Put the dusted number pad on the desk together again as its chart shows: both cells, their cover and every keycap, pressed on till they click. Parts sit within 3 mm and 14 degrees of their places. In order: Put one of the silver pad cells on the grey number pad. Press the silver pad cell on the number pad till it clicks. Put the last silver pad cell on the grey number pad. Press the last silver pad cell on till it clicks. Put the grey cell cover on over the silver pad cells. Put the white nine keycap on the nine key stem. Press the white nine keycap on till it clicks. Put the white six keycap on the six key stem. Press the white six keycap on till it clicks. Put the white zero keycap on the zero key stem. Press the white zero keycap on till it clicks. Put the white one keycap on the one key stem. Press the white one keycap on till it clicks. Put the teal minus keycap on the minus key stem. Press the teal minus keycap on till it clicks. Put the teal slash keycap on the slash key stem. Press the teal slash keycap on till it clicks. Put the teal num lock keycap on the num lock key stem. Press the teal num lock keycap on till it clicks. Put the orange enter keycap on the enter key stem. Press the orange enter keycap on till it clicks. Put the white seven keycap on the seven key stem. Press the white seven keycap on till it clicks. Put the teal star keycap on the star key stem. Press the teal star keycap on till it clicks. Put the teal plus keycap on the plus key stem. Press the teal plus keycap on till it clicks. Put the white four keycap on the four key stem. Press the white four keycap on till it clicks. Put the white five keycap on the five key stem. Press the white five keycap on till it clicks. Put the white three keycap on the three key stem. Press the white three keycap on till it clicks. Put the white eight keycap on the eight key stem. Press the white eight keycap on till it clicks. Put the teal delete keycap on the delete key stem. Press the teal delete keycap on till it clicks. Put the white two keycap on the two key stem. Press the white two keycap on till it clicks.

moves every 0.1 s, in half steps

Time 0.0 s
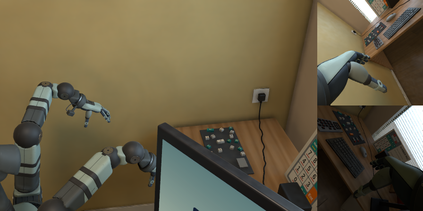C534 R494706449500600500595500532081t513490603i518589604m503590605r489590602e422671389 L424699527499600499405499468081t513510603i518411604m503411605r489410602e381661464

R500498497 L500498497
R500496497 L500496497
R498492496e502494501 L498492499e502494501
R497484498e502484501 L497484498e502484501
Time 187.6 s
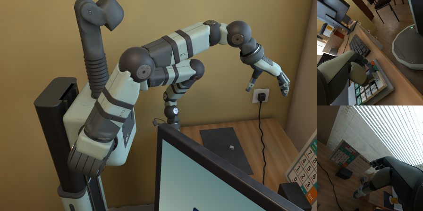C534 R575622458500600500599500485081t513490603i518589604m503590605r489590602e483587437 L505756537500600500487500599000t514467589i516458590m505464557r492466551e530653552

L508478502500496500500t501498499i500500499m500500501r499500500
L521476501500490500500t500505500i499492500m500501503r500500503
L545480504501482498500t500510501i498486501m500500506r500500505
L570484507501474498500t500510501i498488501
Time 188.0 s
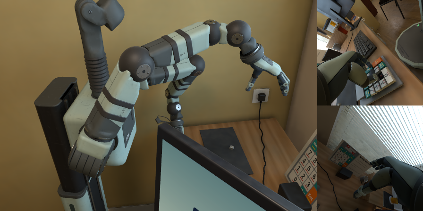C534 R574621458500600500599500485081t513490603i518589604m503590605r489590602e483586437 L512752538500600500478500597004t514473590i515448591m505464560r492466554e530648552

L593490509500466500500m500499503
L608496512498460499500r500500501
L614498512498458499500i500499500
L614496512500456500500
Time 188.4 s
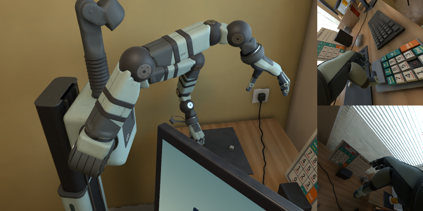C534 R575622458500600500599500485081t513490603i518589604m503590605r489590602e483586437 L534752542500600500451500587011t515477591i514444591m505463562r492466555e530643553

L616496512500456500500
L617496510501456498500
L615500511501456498500
L612502512499456497500
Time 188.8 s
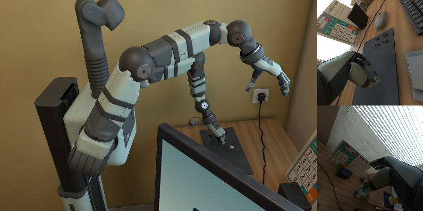C534 R575622458500600500599500485081t513490603i518589604m503590605r489590602e483586437 L556752545500600500429500570011t515477591i514444591m505463562r492466555e530640552

L599508512498462499500
L581512508500468500500
L556514504500478500500
L535512501501486498500
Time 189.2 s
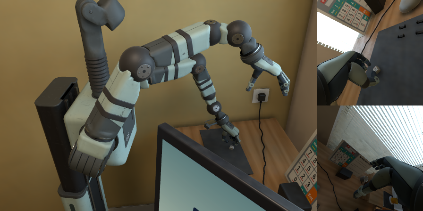C534 R575622458500600500599500485081t513490603i518589604m503590605r489590602e483586437 L575755548499600500414500551011t515477591i514444591m505463562r492466555e531644551

L514508502501492498500
hold
hold
hold
L498508495
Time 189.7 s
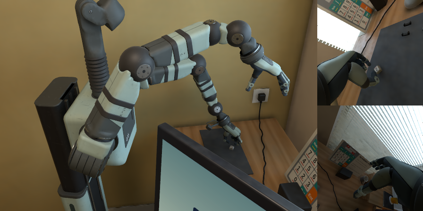C534 R575622458500600500599500485081t513490603i518589604m503590605r489590602e482586437 L576756548500600500413500549011t515477591i514444591m505463562r492466555e531646551

L498518490500502500500
L499522493
L499518497
L498512499
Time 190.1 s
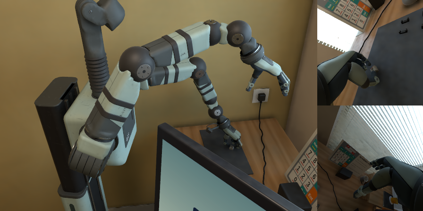C534 R575622458500600500599500485081t513490603i518589604m503590605r489590602e483586437 L576760547500600500413500550011t515477591i514444591m505463562r492466555e531650550

L496506498t500498500i500502500
L497502496t500495500i500505500
hold
Li501505500
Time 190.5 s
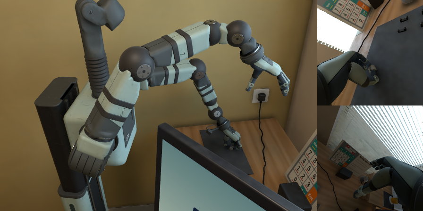C534 R575622458500600500599500485081t513490603i518589604m503590605r489590602e483586437 L576761547500600500413500550006t515474591i515447592m505463562r492466555e531651550

Lt500502500i500501500
Lt500499498i500503498m500500499r500500499
Lt501496497i501505497m500500497r500500497
Lt501495497
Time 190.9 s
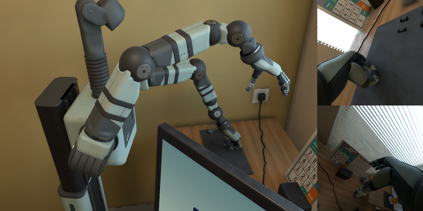C534 R575622458500600500599500485081t513490603i518589604m503590605r489590602e483586437 L576761547500600500413500550006t515475590i515449591m505463561r492466554e531651550

L498496499t501494498i501506498m500500497r500500498
L498486499m500500497r500500498
L496474500500502500500t500493498r500500498
L489464499500510500500i501507497m500500497r500500498
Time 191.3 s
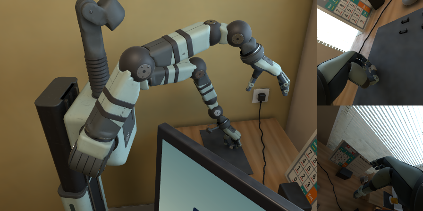C534 R575622458500600500599500485081t513490603i518589604m503590605r489590602e483586437 L576759547500600500414500550006t515475590i515449592m505463557r492466551e531649550

L479458499500520500500
L463458498502536501500m500500498r500500498
L448466497502552501500
L433480497500570500500m500499498r500499498
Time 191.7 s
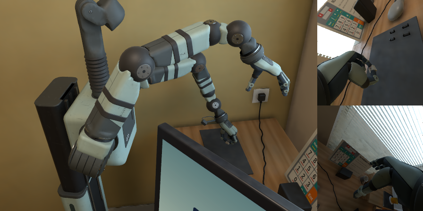C534 R575622458500600500599500485081t513490603i518589604m503590605r489590602e482586437 L569751547500600500428500570006t515475591i515449592m505463554r492466549e531643551

L422492496500582500500
L417500498500588500500
L413500496502590501500
L413500496502590501500r500499499
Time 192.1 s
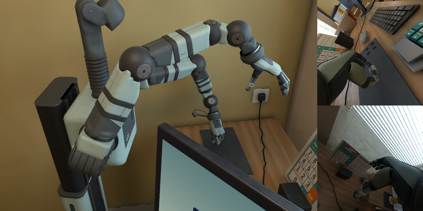C534 R575622458500600500599500485081t513490603i518589604m503590605r489590602e483586437 L555750546500600500474500596007t515475591i515449592m505462553r492465548e531646550

L414500494502588501500e509510471
L416500495502588501500e509500467
Re505508504 L416500495500590500500e512500448
L413500496499590502500
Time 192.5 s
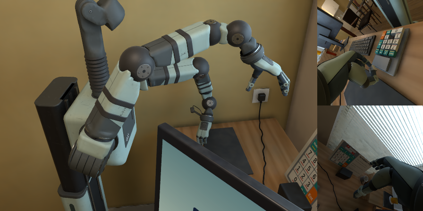C534 R575622458500600500599500485081t513490603i518589604m503590605r489590602e482586437 L536750545501600500545500589007t515475591i515449592m505462553r492464547e533647542

L413502496501590503500
L416500495502588501500
L419504494503586499500
L427504496503578499500
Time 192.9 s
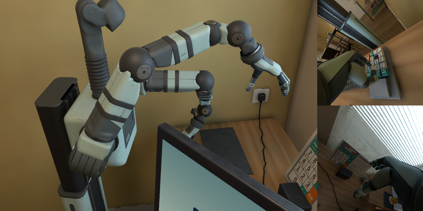C534 R575622458500600500599500485081t513490603i518589604m503590605r489590602e482587437 L519751544500600500589500546006t515475591i515449592m505462553r492464547e535651518

L437506497500566500500
L456508499500546500500
L471508500500528500500
L487504500502514501500
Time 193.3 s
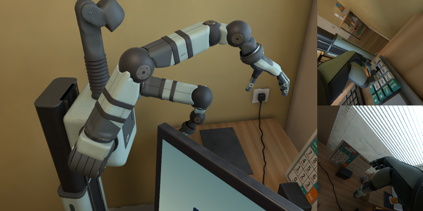C534 R574622458500600500599500485081t513490603i518589604m503590605r489590602e483587437 L509752543500600500599500513006t515475591i515449592m505462553r492464547e531656502

hold
L499498497
hold
hold
hold
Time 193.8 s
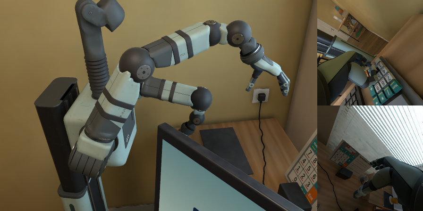C534 R575622458500600500599500485081t513490603i518589604m503590605r489590602e483587437 L509752543500600500600500509007t515475591i515449592m505462553r492464547e531656501

L496504498498498499500
L495510497498496499500
L495514497
L496512498
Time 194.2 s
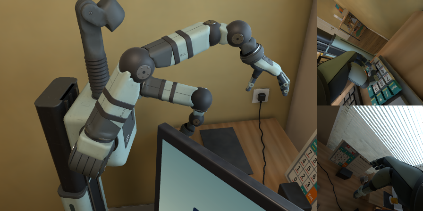C534 R575622458500600500599500485081t513490603i518589604m503590605r489590602e483587437 L508754543500600500599500511007t515475591i515449592m505462553r492464547e531657502

L498508499
L498506499t501494498i501505498
Lt500498499i500502499
Lt500501500i500499500
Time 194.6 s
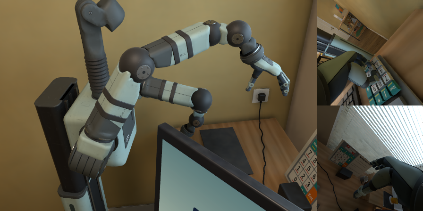C534 R575622458500600500599500485081t513490603i518589604m503590605r489590602e483587437 L508756543500600500599500511007t515475591i515449592m505462553r492464547e531658502

hold
Lt500501500i500498500
Lt500501500
L498498499t500502500i500497501
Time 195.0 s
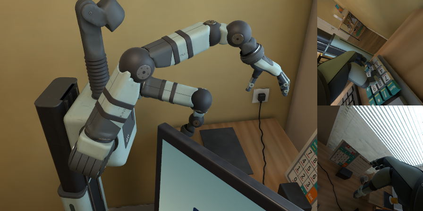C534 R575622458500600500599500485081t513490603i518589604m503590605r489590602e483587437 L508756543500600500599500511009t515476591i515448591m505462553r492464547e531658502

L499494497
L499492497t500498500i500501501m500501510r500502509
Lt500495500i500505500
L498496499t500495500i500506500
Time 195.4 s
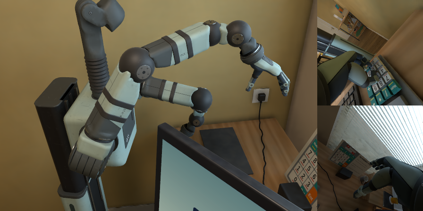C534 R575622458500600500599500485081t513490603i518589604m503590605r489590602e483587437 L508755543500600500599500511005t515474591i515450592m506464562r492466555e531658502

Lt500496500i501506500
Li501506500
Lt500498500i501506499
Lt500497500
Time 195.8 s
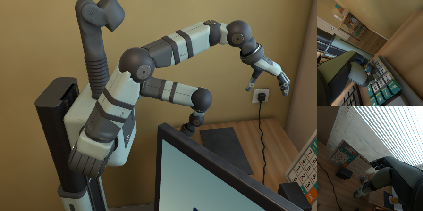C534 R575622458500600500599500485081t513490603i518589604m503590605r489590602e483587437 L508755543500600500599500511000t515471591i516457592m506463563r492466556e531658502

Lt500496499
L496500498t500495500
L496506498t500495500
L498512499t500495500
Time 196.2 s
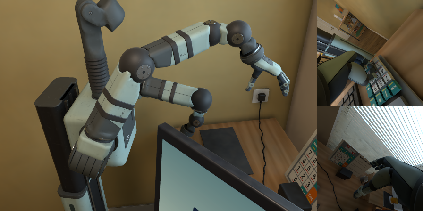C534 R575622458500600500599500485081t513490603i518589604m503590605r489590602e483587437 L508755543500600500599500511000t514467591i516457592m505463563r492466556e531658502

L498514499t500498498i500503498m500500499r500500499
L499518497t501497498i501505498m500500498r500500498
L499518497t501495497i501507497m500500497r500500497
Lm500500497
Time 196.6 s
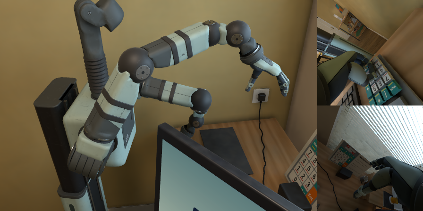C534 R574622458500600500599500485081t513490603i518589604m503590605r489590602e483587437 L508756543500600500599500511000t515467589i518459590m506463560r492466553e531659502

Lm500500497r500500498
Lm500500497r500500498
L499512502
L498498504i499504499m500500497r500500498
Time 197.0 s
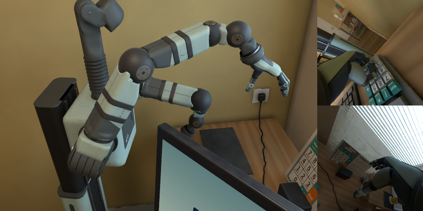C534 R574622458500600500599500485081t513490603i518589604m503590605r489590602e483587437 L508756542500600500599500511000t515467589i518459590m506463557r492466551e531659502

L500484504r500500498
L498474504m500500498r500500498
L500460500m500500498
L512428499t500502502i497497501m500500501r500500501
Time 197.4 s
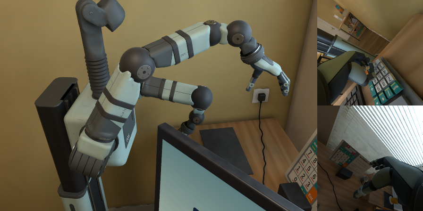C534 R575622458500600500599500485081t513490603i518589604m503590605r489590602e483587437 L509750543500600500599500511000t514466590i519459591m506463554r492466549e531655501

L527396500t499515506i495482507m500500505r500500504
L537394502t498528508i495469507m500501507r500501505
L543416503t499524505i496471505m500500505r500500505
L543446503m500500503
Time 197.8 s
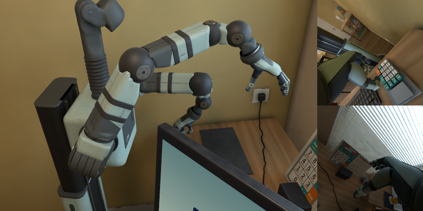C534 R574622458500600500599500485081t513490603i518589604m503590605r489590602e483587437 L516732543500600499599500511029t513489598i513431599m506464561r492467554e530640500

L534470503502500501500t500508500
L518486500
hold
L498498499
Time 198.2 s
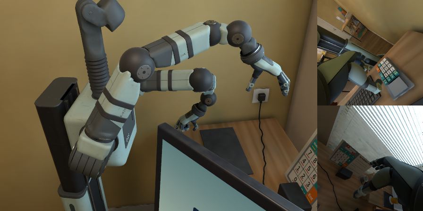C534 R575622458500600500599500485081t513490603i518589604m503590605r489590602e483587437 L521728544500600500599500511040t513497598i512425599m506464562r492466556e530636501

hold
hold
L498500499
hold
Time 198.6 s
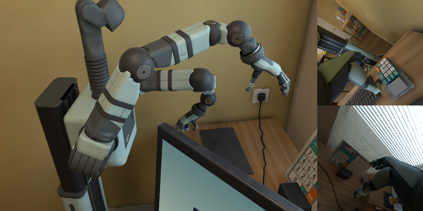C534 R575622458500600500599500485081t513490603i518589604m503590605r489590602e482587437 L521728544500600500599500511040t513497598i512425599m506464562r492466556e530637501

hold
hold
hold
hold
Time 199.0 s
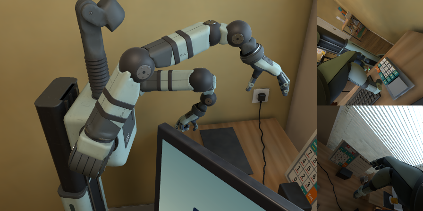C534 R575622458500600500599500485081t513490603i518589604m503590605r489590602e482587437 L521728544500600500599500511040t513497598i512425599m506464562r492466556e530637501

done
